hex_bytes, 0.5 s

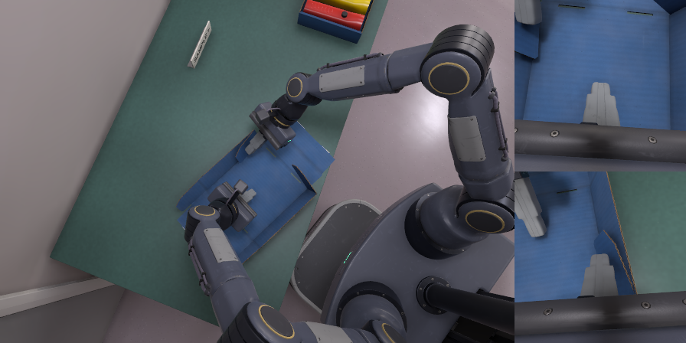R -24 935 241, -56 70 -43, -61 0 80, 0. L -27 955 123, 42 81 40, 68 0 -73, 0. Base. Camera 972, -1 98 19, 100 1 0

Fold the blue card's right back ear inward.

9D76CE7208486A478CFFF800800800800800800FFF800800800
